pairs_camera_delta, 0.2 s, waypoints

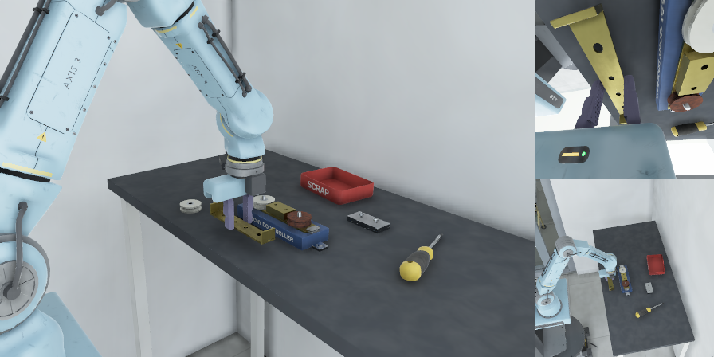R -43 73 898, -1 94 33, 78 -20 60, 30. Base. Camera 412, 1 -94 -33

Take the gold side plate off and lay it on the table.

position x=-1 y=+21 z=+7 rotation rx=-0.1 ry=+0.0 rz=+0.1 grip=-6 | base forward=+0 left=+0 turn_left=+0.0
